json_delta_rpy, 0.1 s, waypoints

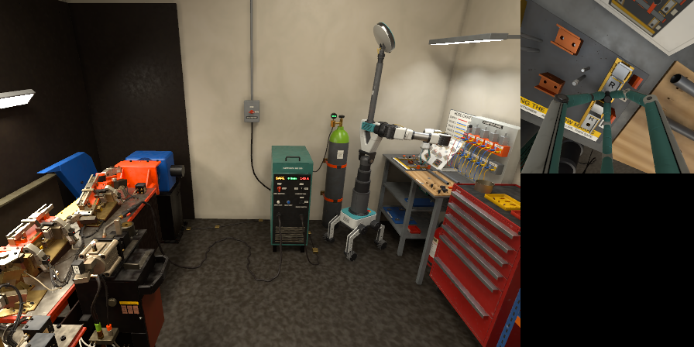R 502 -226 903, 0 0 -100, -47 -88 0, 12, tips 0 -11 199, 11 6 199, -11 7 199. Base. Camera -2081 -1893 1830, 43 83 -36, 89 -46 0

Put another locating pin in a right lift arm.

{"arm": {"position": {"x": -0.3, "y": -0.4, "z": -10.9}, "rotation": {"roll": 0.4, "pitch": -0.3, "yaw": 0.0}, "grip": 0.00, "thumb": {"thumb_x": 0.0, "thumb_y": 7.9, "thumb_z": -2.9}, "index": {"index_x": -12.9, "index_y": -6.2, "index_z": -5.0}, "middle": {"middle_x": 12.1, "middle_y": -6.2, "middle_z": -4.9}}}
